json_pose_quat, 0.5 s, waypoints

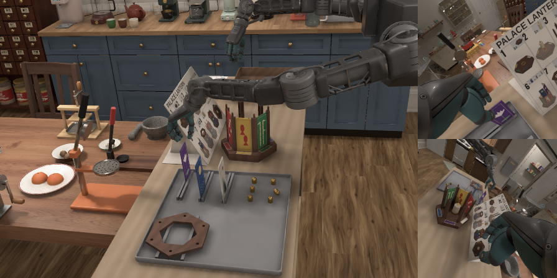R 574 -410 295, 0 0 -100, 50 87 0, 28, tips 15 26 124, 24 68 125, 6 69 125, -10 41 66. L 742 120 194, -8 -1 -100, -97 21 7, 20, tips 15 -29 124, 21 -64 125, 4 -65 125, -12 -65 122. Base. Camera 434 1578 988, 13 -87 -48, -99 -11 -7
{"right": {"position": [0.574, -0.410, 0.295], "rotation": [0.002, 0.257, 0.966, -0.002], "gripper": 0.028, "thumb": [0.015, 0.026, 0.124], "index": [0.024, 0.068, 0.125], "middle": [0.006, 0.069, 0.125], "ring": [-0.010, 0.041, 0.066]}, "left": {"position": [0.742, 0.120, 0.194], "rotation": [0.034, 0.628, -0.777, -0.020], "gripper": 0.020, "thumb": [0.015, -0.029, 0.124], "index": [0.021, -0.064, 0.125], "middle": [0.004, -0.065, 0.125], "ring": [-0.012, -0.065, 0.122]}, "base": [0.000, 0.000, 0.000]}

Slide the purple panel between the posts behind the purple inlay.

{"right": {"position": [0.574, -0.410, 0.296], "gripper": 0.027, "thumb": [0.015, 0.025, 0.124], "middle": [0.006, 0.068, 0.124], "ring": [-0.010, 0.040, 0.065]}, "left": {"position": [0.754, 0.115, 0.179], "rotation": [0.022, 0.668, -0.743, -0.023]}}
